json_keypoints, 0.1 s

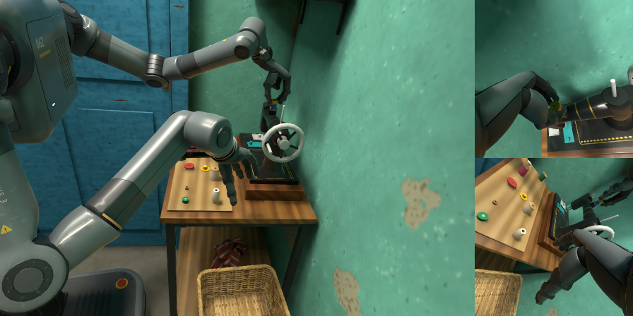R 519 -124 135, 30 -16 -94, 49 87 1, 96, tips 17 -13 122, 29 106 123, 6 107 125, -18 107 121. L 702 152 273, 0 -1 -100, -99 -13 1, 21, tips 18 -27 123, 25 -65 124, 6 -66 124, -13 -40 59. Base. Camera 332 -662 548, 26 82 -50, 96 -25 10
{"right": {"points": [482.8, -104.8, 247.2, 490.8, -175.0, 134.2, 548.0, -74.0, 135.1], "thumb": [16.9, -12.7, 121.9], "index": [29.1, 106.0, 123.5], "middle": [5.6, 107.0, 124.6], "ring": [-18.0, 106.8, 121.1]}, "left": {"points": [702.2, 152.9, 393.1, 681.2, 149.3, 273.2, 722.2, 154.6, 273.0], "thumb": [17.8, -27.4, 122.7], "index": [25.2, -64.8, 123.6], "middle": [5.6, -65.6, 124.0], "ring": [-13.3, -40.3, 58.9]}, "base": [0.0, 0.0, 0.000]}

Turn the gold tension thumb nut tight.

{"right": {"points": [482.9, -104.9, 247.2, 490.9, -175.0, 134.1, 548.0, -74.1, 135.1], "thumb": [16.8, -12.7, 121.9], "index": [29.1, 105.9, 123.5]}, "left": {"points": [704.6, 152.6, 393.8, 686.8, 140.6, 273.9, 720.9, 164.3, 273.7], "thumb": [17.8, -27.4, 123.0], "index": [25.2, -66.8, 124.6], "middle": [5.6, -64.0, 124.5], "ring": [-13.3, -40.2, 66.9]}}
